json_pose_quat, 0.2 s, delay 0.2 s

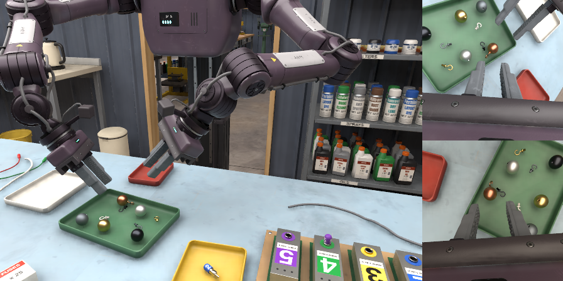R 528 -34 64, -18 54 -83, 92 39 5, 38. L 493 73 104, 20 -64 -74, -66 -64 38, 22. Base. Camera 1020 379 407, -88 -29 -37, -31 95 0
{"right": {"position": [0.528, -0.034, 0.064], "rotation": [0.232, -0.522, -0.800, -0.183], "gripper": 0.038}, "left": {"position": [0.493, 0.073, 0.104], "rotation": [0.291, 0.881, -0.306, 0.213], "gripper": 0.022}, "base": [0.000, 0.000, 0.000]}

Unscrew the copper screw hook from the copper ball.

{"right": {"position": [0.512, -0.003, 0.053], "rotation": [0.021, -0.494, -0.868, -0.054], "gripper": 0.032}, "left": {"position": [0.485, 0.096, 0.112], "rotation": [0.297, 0.880, -0.308, 0.207]}}
